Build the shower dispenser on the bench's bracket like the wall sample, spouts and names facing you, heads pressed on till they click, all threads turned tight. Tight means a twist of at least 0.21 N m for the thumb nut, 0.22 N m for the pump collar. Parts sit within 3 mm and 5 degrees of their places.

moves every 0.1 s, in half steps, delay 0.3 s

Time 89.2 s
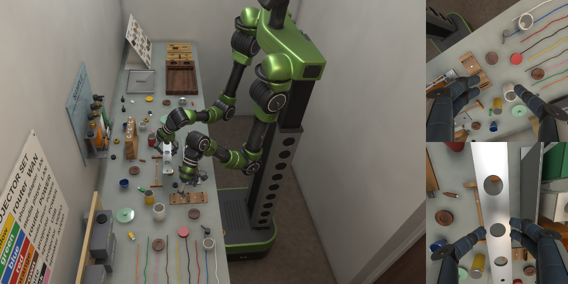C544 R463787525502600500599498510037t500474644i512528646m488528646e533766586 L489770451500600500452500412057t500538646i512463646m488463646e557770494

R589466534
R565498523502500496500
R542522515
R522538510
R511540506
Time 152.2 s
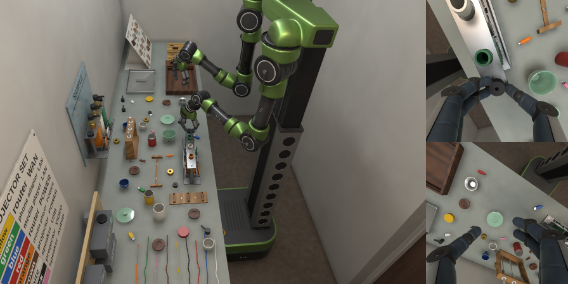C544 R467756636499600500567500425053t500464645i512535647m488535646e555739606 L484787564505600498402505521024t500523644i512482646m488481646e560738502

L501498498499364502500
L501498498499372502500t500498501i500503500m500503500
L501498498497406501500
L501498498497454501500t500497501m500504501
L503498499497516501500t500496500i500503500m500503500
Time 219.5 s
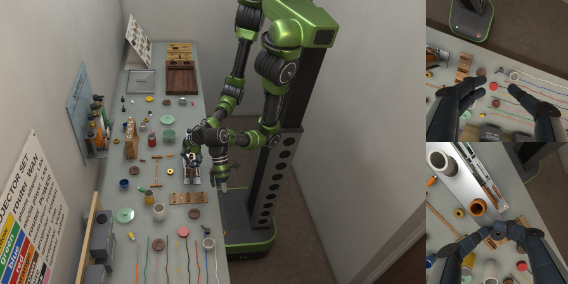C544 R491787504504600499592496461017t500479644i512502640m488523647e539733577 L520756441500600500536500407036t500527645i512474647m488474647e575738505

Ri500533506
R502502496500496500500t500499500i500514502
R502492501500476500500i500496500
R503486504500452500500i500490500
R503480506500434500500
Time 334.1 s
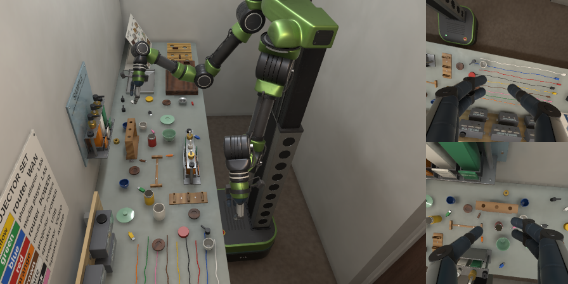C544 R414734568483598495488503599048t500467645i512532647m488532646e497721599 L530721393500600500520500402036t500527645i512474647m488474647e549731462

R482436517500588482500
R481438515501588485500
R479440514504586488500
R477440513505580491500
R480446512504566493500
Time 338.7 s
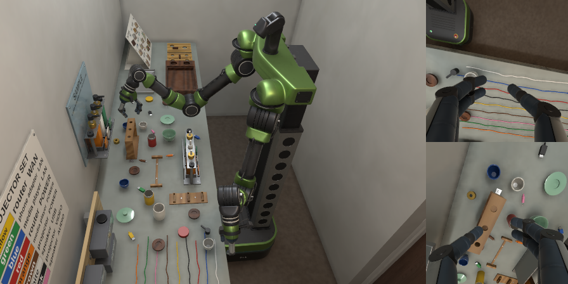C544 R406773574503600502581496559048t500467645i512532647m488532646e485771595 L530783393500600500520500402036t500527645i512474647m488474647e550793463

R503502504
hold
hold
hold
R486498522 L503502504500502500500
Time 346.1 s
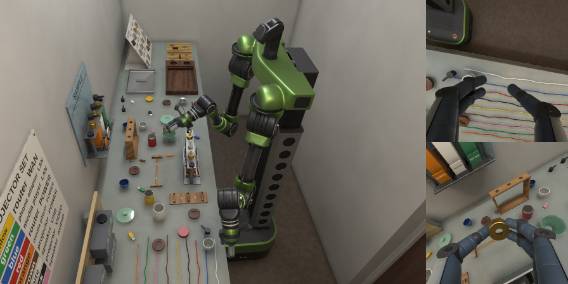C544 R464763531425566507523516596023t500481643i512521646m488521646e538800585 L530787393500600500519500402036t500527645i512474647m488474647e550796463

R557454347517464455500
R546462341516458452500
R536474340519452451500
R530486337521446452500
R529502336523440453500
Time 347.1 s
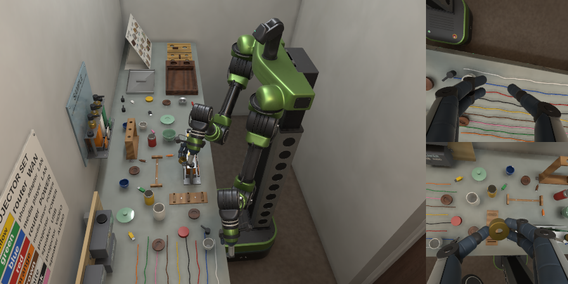C544 R483755471467594503470487594023t500481643i512521646m488521646e520763536 L530787393500600500519500402036t500527645i512474647m488474647e550796463

R548506423512420470500
R553496442508424472500
R553490460504438480500i500475489m500476489
R546486473501454485500
R533488486500472491500
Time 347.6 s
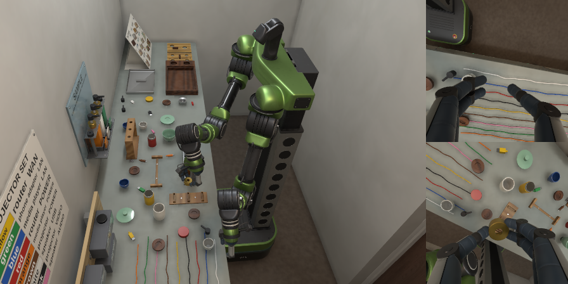C544 R492759449488599505420487559023t500481644i512521646m488521646e516742526 L530787393500600500519500402036t500527645i512474647m488474647e550796463

R519492494
hold
hold
R504498502
hold
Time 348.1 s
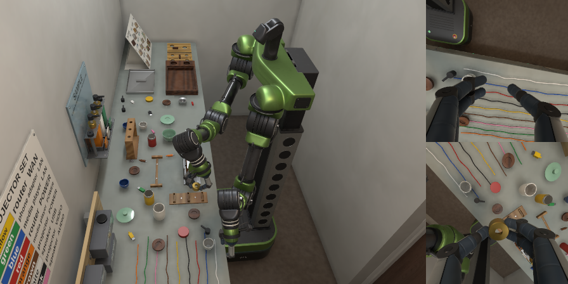C544 R498757445494600504409492541023t500480644i512521646m488521645e517734523 L530787393500600500519500402036t500527645i512474647m488474647e550796463

hold
B500498500
B500490500
B500479500
B500468500
B500459499
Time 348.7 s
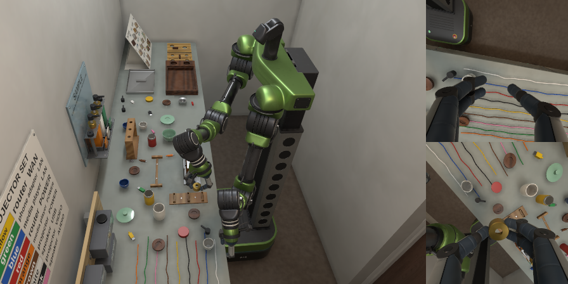C544 R498757445494600504409493540023t500480644i512521646m488521645e517734525 L530787394500600500519500402036t500527645i512474647m488474647e549796464

B499450499
B499443499
B500438499
B500435499
B500433499
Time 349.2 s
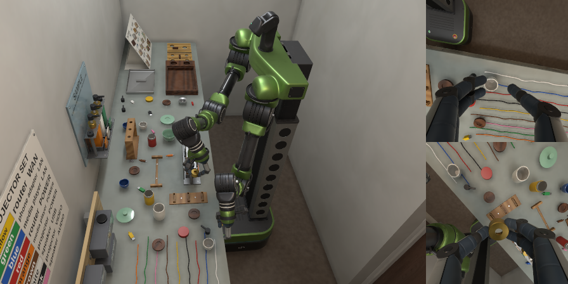C544 R495757473494600504409493541023t500480644i512521646m488521645e514735548 L527787422500600500519500402036t500527645i512474647m488474647e547796488

B500433499
B500435499
B499438499
B499444499
B500451499
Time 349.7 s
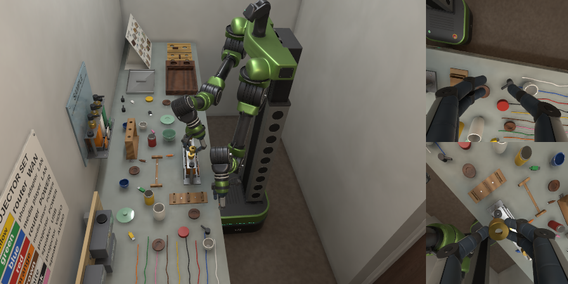C544 R491757509494600504409493541023t500480644i512521646m488521645e510734583 L522786457500600500519500402036t500527645i512474647m488474647e542796523

B500460499
B500469500
B500480500
B500491500
hold
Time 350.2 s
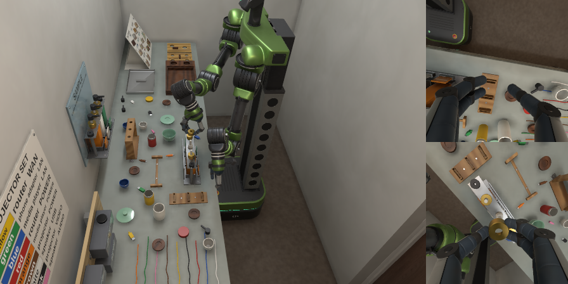C544 R488757530494600504409493541023t500480644i512521646m488521645e508734608 L520786479500600500518500402036t500527645i512474647m488474647e540796547

hold
R499520502500504500500t500526489m500475489 L503500499 B500500500
R497538510498506499500 L501496503500498500500
R499558520498502499500
R503568524500498500500
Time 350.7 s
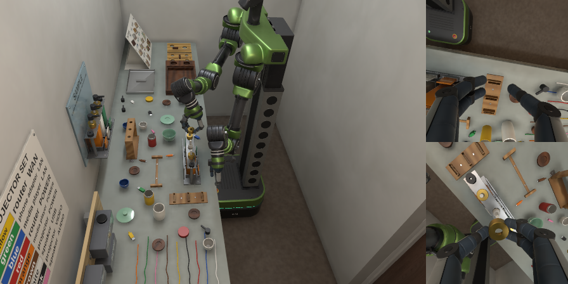C544 R488758531494600504409493541023t500480644i512520646m488521645e507734610 L520787480500600500519500402036t500527645i512474647m488474647e540796550

R504564518 L502500501
R503554511502496501500i500476490m500477490
R502536508
R502522505
hold
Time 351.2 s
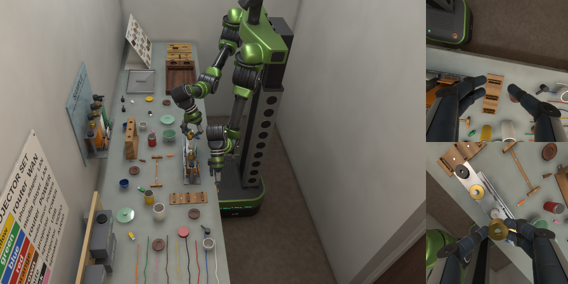C544 R488769534494600504409493542023t500480644i512520646m488520645e508744614 L520787480500600500519500402036t500527645i512474647m488474647e539796550

hold
R503500504
hold
hold
hold
hold
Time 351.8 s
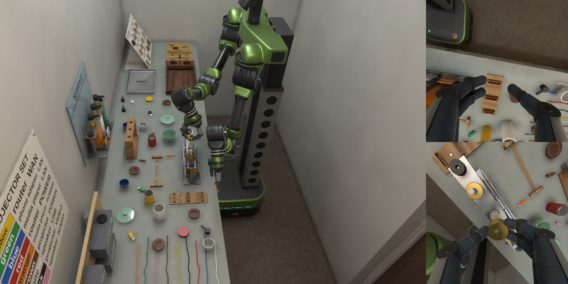C544 R488773535494600504409493541023t500480644i512520646m488520645e508745614 L520787480500600500519500402036t500527645i512474647m488474647e539796550

hold
hold
R502498505
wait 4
R501506503496500498500
R500516504493500496500
R500530504
R500540504
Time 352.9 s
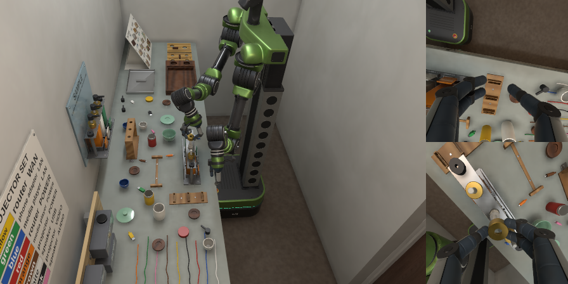C544 R488773535494600504409493541023t500480644i512520646m488520645e508746615 L520787480500600500519500402036t500527645i512474647m488474647e539796550

R502540505
R503538504
R503536504
R503540504
R501532503
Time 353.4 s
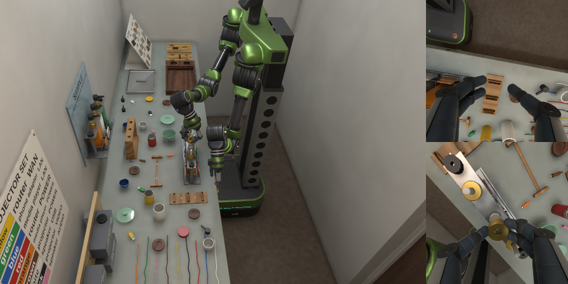C544 R488778535495600500409496541023t500480644i512520645m488520645e508750617 L520787481500600500519500402036t500527645i512474647m488474647e539796550

Rt500526486i500480492m500481493
Rt500513494i500487496m500497501
Rt500507498i500491499m500503504
Rt500501501i500495500m500507504
Rt500496503i500500502m500510505
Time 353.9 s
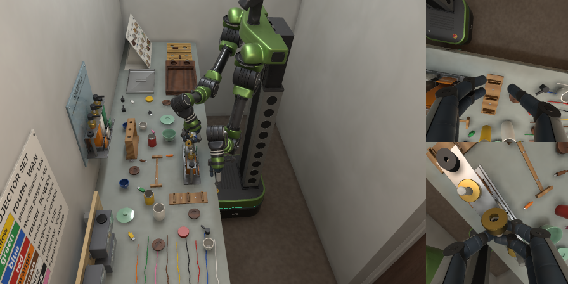C544 R488782535495600501409495541000t500494639i512511642m488501639e508752617 L520787480500600500519500402036t500527645i512474647m488474647e539796550

Rt500495502i500501501
Rt500499500i500500499m500499499
Rt500502499i500500499m500494497
Rt500500499i500502499m500495497
Rt500498500i500503500m500500499
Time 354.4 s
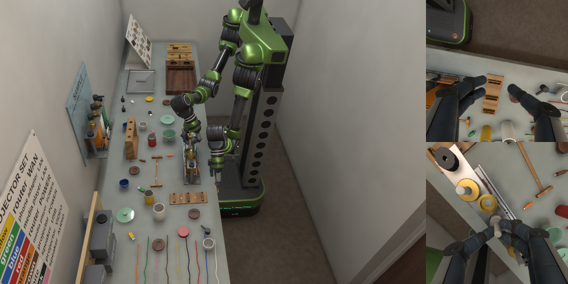C544 R488783535495600501409495541004t500490642i512512644m488510644e508752617 L520787480500600500519500402036t500527645i512474647m488474647e539796550

Rt500496500i500504500m500503500
Rt500482503i500516502m500517503
Rt500474504i500523503m500522504
Rt500475504i500514502m500519504
Rt500490502i500506501m500512502
R504494502t500499501
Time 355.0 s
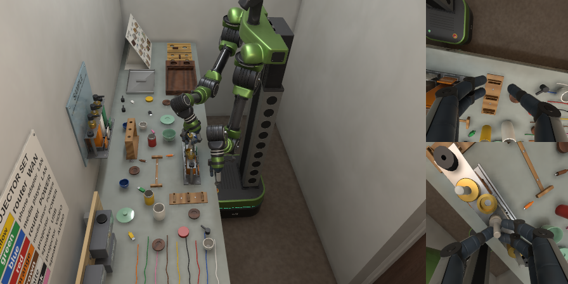C544 R488783535496600501409495541030t500476643i512526645m488519644e508752617 L520787480500600500519500402036t500527645i512474647m488474647e539796550

R503478504m500504501
R503458504
R501440503t500501500
R501430503
R501432503
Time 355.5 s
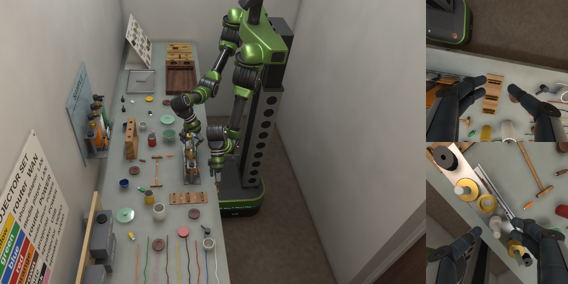C544 R488782535496600501409495541049t500466645i512532646m488531646e508751617 L520787480500600500519500402036t500527645i512474647m488474647e539796550

R503440504
R503460504
R504476502
hold
R503494504
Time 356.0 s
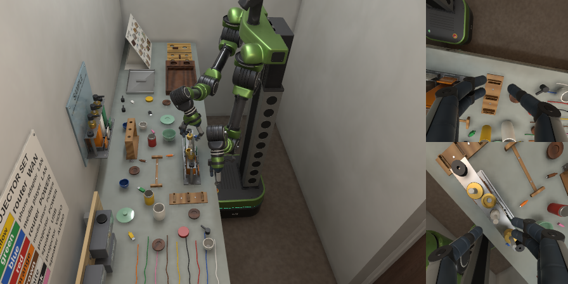C544 R488770535495600501409495541048t500467645i512532646m488532647e507746615 L520787480500600500519500402036t500527645i512474647m488474647e539796550

hold
hold
hold
R495500518494512499500
R488500535485524499500
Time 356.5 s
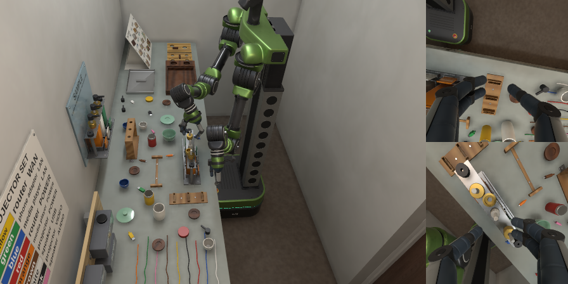C544 R488768535496600501409495541048t500467645i512532646m488532647e507745615 L520787480500600500519500402036t500527645i512474647m488474647e539796550

R482502556472542497500
R476502571464556495500
R472506587460568490500
R470508599458572485500
R465514620459574483500
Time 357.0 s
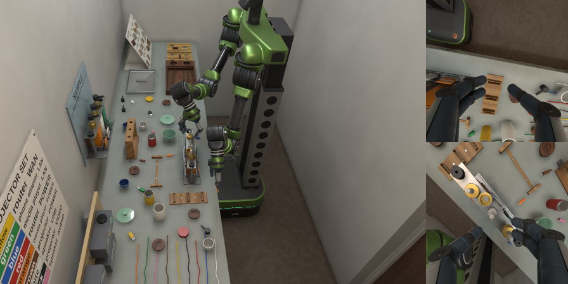C544 R486768540496600493416500554048t500467645i512532646m488532647e506759623 L520787480500600500519500402036t500527645i512474647m488474647e539796550

R461520640461570479500
R459526657467562480500
R460528669474552481500
R462530673481542485500
R467532673484536487500
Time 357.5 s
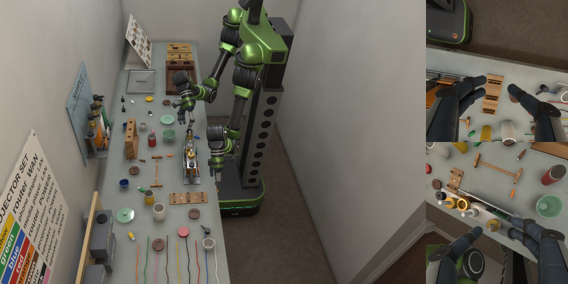C544 R478771561496595468451526583048t500467645i512532646m488532647e509784648 L520787480500600500519500402036t500527645i512474647m488474647e539796550

R473532674487530486500
R479532675489528487500
R483532677488528484500
R489532678488528484500
R496532677485530481500
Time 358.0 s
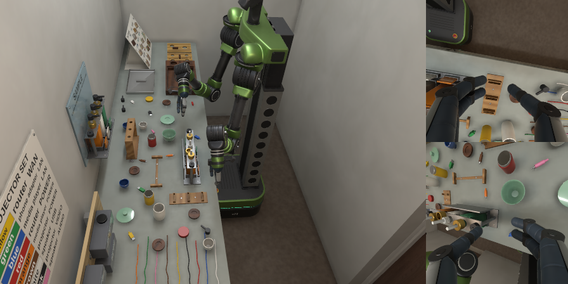C544 R472777594495590456479542588048t500467645i512532646m488532647e518798674 L520787480500600500519500402036t500527645i512474647m488474647e539796550

R505532677484532480500
R511530678483534477500
R517528677484536475500
R521528677483538473500
R527528675484542471500
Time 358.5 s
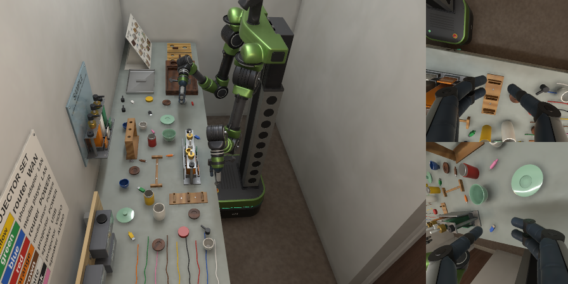C544 R470783629496585447502553585048t500467645i512532646m488532647e536803692 L520787480500600500519500402036t500527645i512474647m488474647e539796550

R531528675484546471500
R537526674485550469500
R541524674487554468500
R545524674489558469500
R551522672491564470500
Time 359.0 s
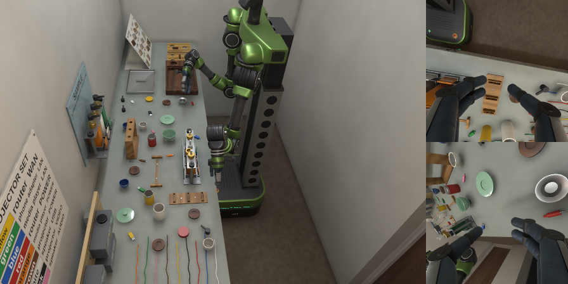C544 R475788663494578438535560572048t500467645i512532646m488532647e554803690 L520787480500600500519500402036t500527645i512474647m488474647e539796550

R554522671493570471500
R557522669494578472500
R563524667499582472500
R568528661501586473500
R575530658505586473500
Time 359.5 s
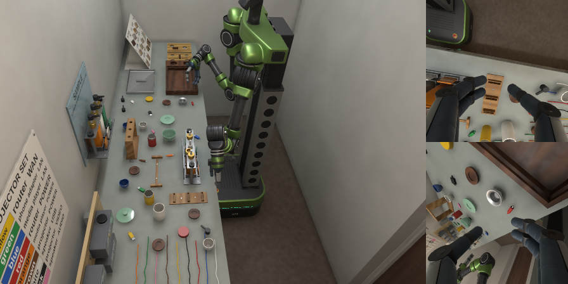C544 R483792696482575436572554543048t500467645i512532646m488532647e553802681 L520787480500600500519500402036t500527645i512474647m488474647e539796550

R581538654511582472500
R588544649518576466500
R595554641528564460500
R598562634536554454500
R603570625542540447500
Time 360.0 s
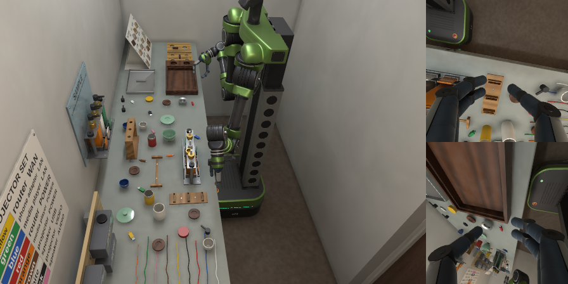C544 R496797727463580453592540495048t500467645i512532646m488532647e545802679 L520787480500600500519500402036t500527645i512474647m488474647e539796550

R604576619544530444500
R604578610540520446500
R598576600534514453500
R583564583526508464500
R564550563519504474500
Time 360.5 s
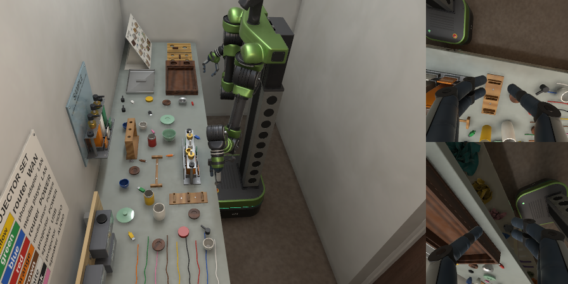C544 R515810752480597484594515471048t500467645i512532646m488532647e543803682 L520787481500600500519500402036t500527645i512474647m488474647e539796550

R542532540
R524518524
hold
hold
hold
